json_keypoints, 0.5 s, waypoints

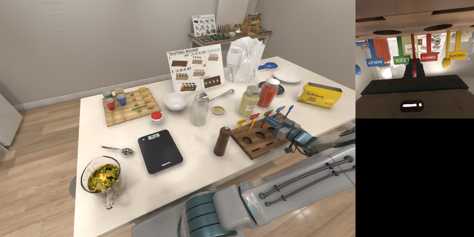R 318 -537 98, 98 -1 -18, 1 100 0, 7. Base. Head -24 44. Camera -2 116 643, 66 -29 -69, -41 -91 0
{"arm": {"points": [200.3, -535.2, 118.6, 318.3, -549.8, 97.5, 318.6, -523.3, 97.5]}, "base": [0.0, 0.0, 0.000], "head": [-0.418, 0.767]}

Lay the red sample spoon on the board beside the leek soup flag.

{"arm": {"points": [200.6, -534.7, 105.7, 318.6, -546.0, 84.5, 318.9, -526.0, 84.5]}, "base": [0.0, -0.1, 0.000]}
